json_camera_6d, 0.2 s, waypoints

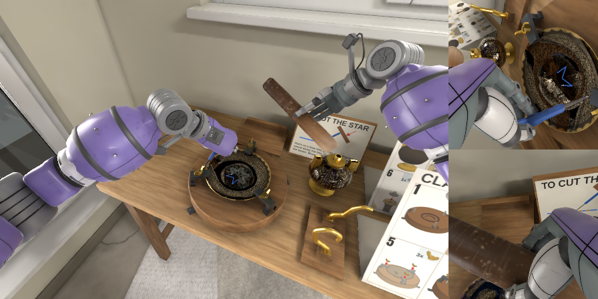R 211 -97 564, -78 47 42, 45 -6 89, 42, tips 15 16 124, 21 73 125, 5 74 126, -13 74 121. L -11 -12 575, 3 0 100, -90 -44 3, 11, tips 14 -32 124, 24 -56 126, 7 -60 126, -10 -43 56. Base. Head 2 45. Camera 580, 0 -71 -70
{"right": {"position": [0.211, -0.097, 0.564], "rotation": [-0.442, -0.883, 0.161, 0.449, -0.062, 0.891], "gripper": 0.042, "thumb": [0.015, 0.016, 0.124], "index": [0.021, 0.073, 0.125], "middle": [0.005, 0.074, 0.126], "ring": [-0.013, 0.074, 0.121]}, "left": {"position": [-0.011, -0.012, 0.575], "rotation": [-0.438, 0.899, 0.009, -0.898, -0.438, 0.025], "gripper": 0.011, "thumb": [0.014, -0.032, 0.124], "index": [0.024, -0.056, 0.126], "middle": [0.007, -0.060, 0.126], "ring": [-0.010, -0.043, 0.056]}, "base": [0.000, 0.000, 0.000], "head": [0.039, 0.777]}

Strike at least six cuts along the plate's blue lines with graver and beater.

{"right": {"position": [0.211, -0.098, 0.563], "rotation": [-0.444, -0.881, 0.166, 0.454, -0.061, 0.889], "gripper": 0.028, "thumb": [0.018, 0.058, 0.111], "index": [0.021, 0.049, 0.118], "middle": [0.005, 0.060, 0.121], "ring": [-0.012, 0.068, 0.120]}, "left": {"position": [-0.054, -0.009, 0.575], "rotation": [-0.334, 0.936, -0.115, -0.942, -0.334, 0.023], "gripper": 0.000, "thumb": [0.014, -0.044, 0.121], "index": [0.023, -0.051, 0.124], "middle": [0.006, -0.055, 0.124], "ring": [-0.010, -0.043, 0.056]}, "base": [0.000, 0.000, 0.000], "head": [0.038, 0.777]}
